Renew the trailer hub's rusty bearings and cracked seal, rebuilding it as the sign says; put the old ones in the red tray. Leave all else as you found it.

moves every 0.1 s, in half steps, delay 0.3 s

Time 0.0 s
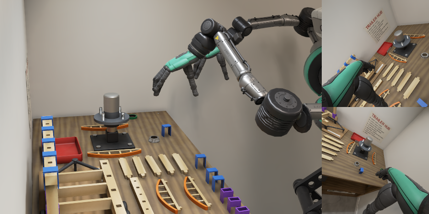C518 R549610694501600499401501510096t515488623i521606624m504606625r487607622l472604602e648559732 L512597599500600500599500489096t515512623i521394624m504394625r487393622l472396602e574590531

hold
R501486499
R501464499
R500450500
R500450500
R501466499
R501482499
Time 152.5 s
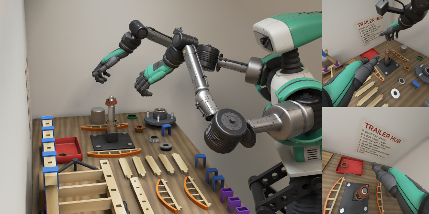C518 R455613667504599488401506512000t564595580i523580605m505584611r487578606l468568591e544594712 L499605631511591540599489496000t564404580i523420605m505416611r487422606l469431591e543609545

R501502496506492503500 L535492486486530512500
L524496492490520507500
hold
hold
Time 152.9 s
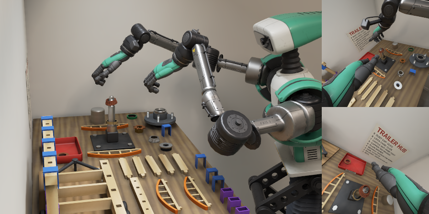C518 R455615665500600501400500496000t564595580i523580605m505584611r487578606l468568591e544596713 L506604627509595528597498474000t564404580i523420605m505416611r487422606l469431591e546608541

hold
hold
L499498469e518498476
L497498436
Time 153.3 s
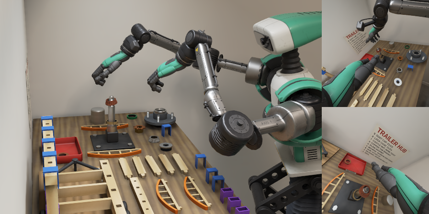C518 R455615665500600501400500496000t564595580i523580605m505584611r487578606l468568591e544596713 L508604626509596525595500468000t564404580i523420605m505416611r487422606l469431591e547608540

L495498401
L494500387501500501500
L493500380
L494500381
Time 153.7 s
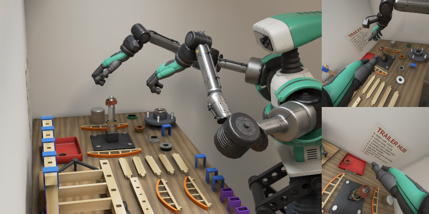C518 R455615665500600500400500496000t564595580i523580605m505584611r487578606l468568591e544596713 L508604619509596525595499469000t564404580i523420605m505416611r487422606l469431591e550608536

L494500381
L494500384
L495500404e563488463
Re503494503 L497500428497498500500
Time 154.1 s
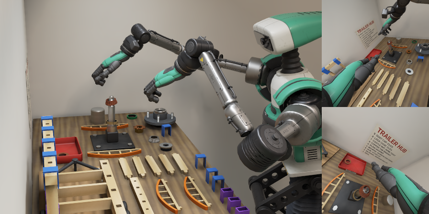C518 R455615665500600500400500496000t564595580i523580605m505584611r487578606l468568591e544596713 L506604595508596526595500469000t564404580i523420605m505416611r487422606l469431591e564611522

L499498460
L500498486
hold
L499500501500500500500
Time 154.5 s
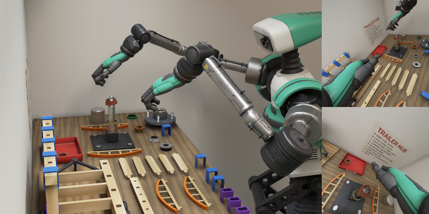C518 R455615665500600501400500496000t564595580i523580605m505584611r487578606l468568591e544596714 L505604577508597525595500469000t564404580i523420605m505416611r487422606l469431591e576609515

hold
Rt502498502i500501503m500501500
Rt512479514i500506511m500503503r500502502l500500501
Rt506447533i499515518m500507506r500508508l501505507
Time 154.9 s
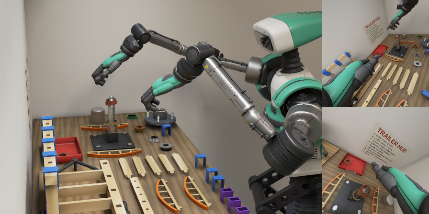C518 R455615665500600501400500496000t564595580i523580605m505584611r487578606l468568591e545595714 L505604576508597525595500469000t564404580i523420605m505416611r487422606l469431591e578608514

Rt479420542i498518516m499517512r501518513l502517514
Rt447419530i498514508m499518510r501520512l503532510
Rt447444513m499511506r501516507l502531501
Rt467468499i500505499m500506502l502516497
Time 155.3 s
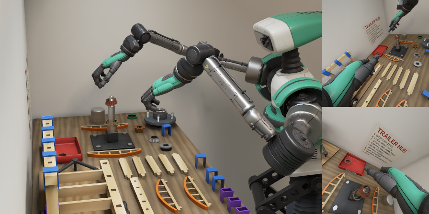C518 R455615665500600501400500496013t575562603i522592621m505589616r486584612l469572596e545595714 L505604576508597525595500469000t564404580i523420605m505416611r487422606l469431591e578608514

Rt487486497r500505501
Rt494493498r500504500l501500500
Ri500501500l501500500
Rl500501500
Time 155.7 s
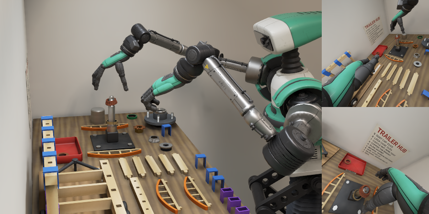C518 R455615665500600501400500496096t520492624i521604624m504606625r488604622l471604602e545595714 L505604576508597525595500469000t564404580i523420605m505416611r487422606l469431591e578608514

R500508497503500497500t499505501i500489501m500494500r500494500l500497502
R497526492508500488500t500511501i500483501m500488500r500488500l500492504
R494542486514500483500t500512501m500488500r500488500l501492504
R495548485514500483500t500513500i500488500m500488500r500488500l501494503
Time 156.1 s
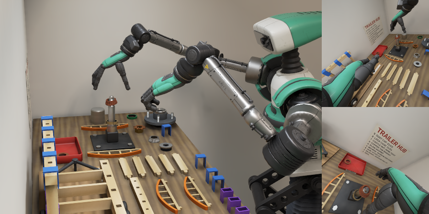C518 R455615665500600501400500496096t515488623i521606624m504607625r487607622l472604602e545595714 L505604576508597525595500469000t564404580i523420605m505416611r487422606l469431591e578608514

R497546489511500488500t499512500i500493500m500488500r500488500l500494503
R503544497t500511500i500494500m500488500r500489500l500492503
R504532504t500506500i500496500m500495500r500495500l500490502
R504518504t500499500i500499500m499500500r500497500
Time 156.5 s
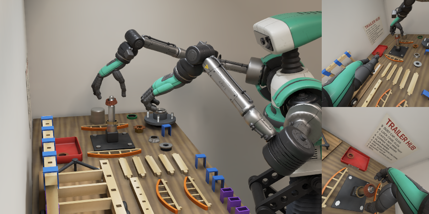C518 R455623663511599509401511497071t515503624i521586625m504591625r488591622l472596607e543595706 L505604576508597525595500469000t564404580i523420605m505416611r487422606l469431591e578608514

Rt500512499i500492500m500497500l500496500
Rt500501500i500499500m500498500
Rt500510500i500495500m500496500r500499500
R500498500t500500501r500497500l500497500
